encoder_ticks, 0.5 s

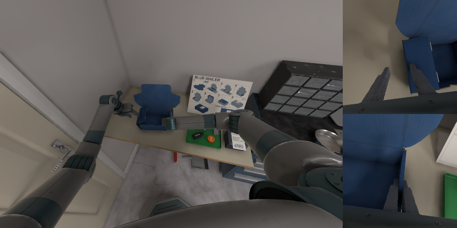R joints 52 25 -91 90 12 -74 97, 686 -142 33, 63 -16 -76, -25 -97 -1, 9. L joints 37 12 -24 73 36 -81 8, 747 131 90, 29 -33 -90, -25 -93 26, 54. Torso joints 924. Base. Head -12 50. Camera 129 -15 795, 63 -13 -77, -21 -98 0
2643,2335,1008,3070,2186,1207,3153,9,2473,2180,1777,2880,2458,1124,2139,54,924,0,0,2048,1912,2617

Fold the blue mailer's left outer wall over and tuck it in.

2638,2330,1006,3055,2187,1216,3154,4,2427,2143,1765,2917,2416,1174,2177,54,923,0,0,2048,1912,2617
